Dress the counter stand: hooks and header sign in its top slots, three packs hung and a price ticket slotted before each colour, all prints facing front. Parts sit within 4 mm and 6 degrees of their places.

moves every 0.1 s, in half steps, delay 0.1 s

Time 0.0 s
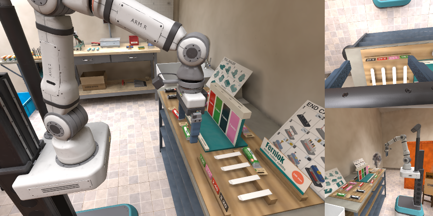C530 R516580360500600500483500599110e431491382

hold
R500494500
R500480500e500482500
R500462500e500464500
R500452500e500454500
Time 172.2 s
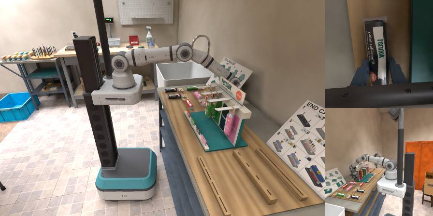C530 R613665511503598483402500479036e531561527

R502422496500504496500
R502404492498508492500
R505394487498512487500
R507390483499518481500
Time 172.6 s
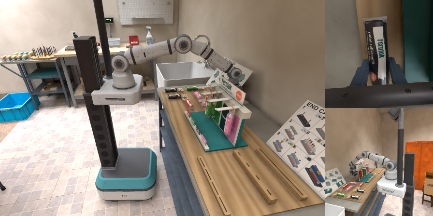C530 R614648510507598482402504483036e528549527

R511388479498522474500
R512386477499522472500
R513384475500522470500
R513386475501522469500
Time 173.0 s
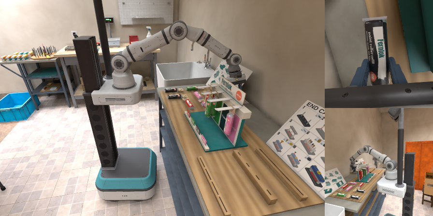C530 R617624505522595479403522498036e521530526

R513386475502522467500
R511388476505522466500
R503394474505522466500
R490402472505520466500
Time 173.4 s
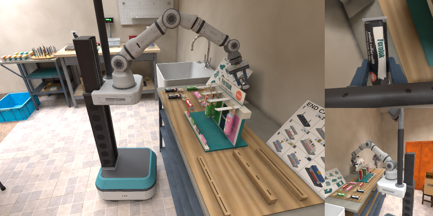C530 R619600500541588476412545514036e511515525

R467416469506520467500
R443432467511520467500
R420454464513518471500
R404472462514516474500
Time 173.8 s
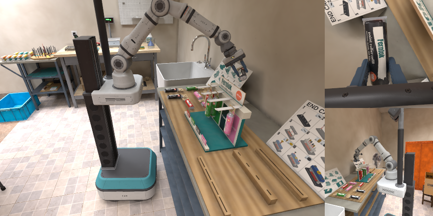C530 R611584494558577473428563529036e496500524

R396484462518516475500
R395488464520514475500
R400490467521514477500
R407492470523512478500
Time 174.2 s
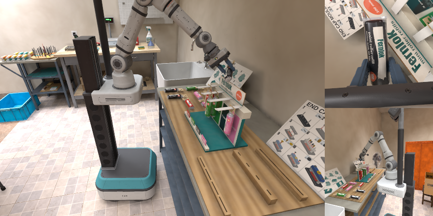C530 R589580486569568476445571545036e477488522

R409492471527512480500
R406492472529512479500
R406492472531512480500
R411492470531514480500
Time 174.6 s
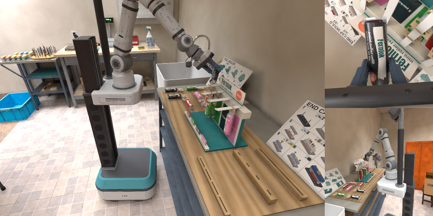C530 R569578480577561482461568563036e462482521

R419498470533512481500
R425508471535512482500
R438526471535510485500
R452542472536506488500
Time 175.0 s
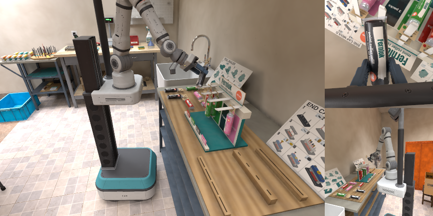C530 R552578474584553489476554581036e452479520

R470564470538502489500
R485582469538500489500
R498596470537498486500
R506602472535496485500
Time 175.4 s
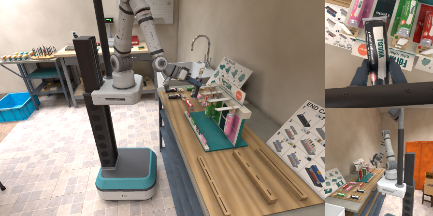C530 R546593468588547502481532593036e459484505

R508604473535496482500
R509604471534498480500
R511600472531498476500
R517596473527498476500
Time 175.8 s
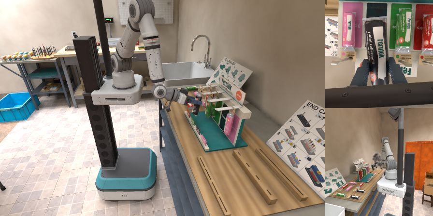C530 R548615462594532514482510598036e475504479

R527576483519500481500
R539548496511500488500
R532520504506500494500
hold
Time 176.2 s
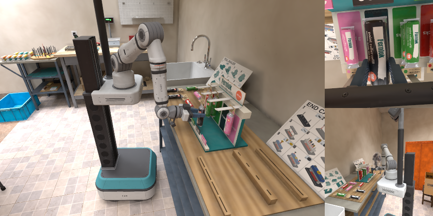C530 R554629459597517518481500598036e485527465

hold
hold
R504496502499500502500
R508494502
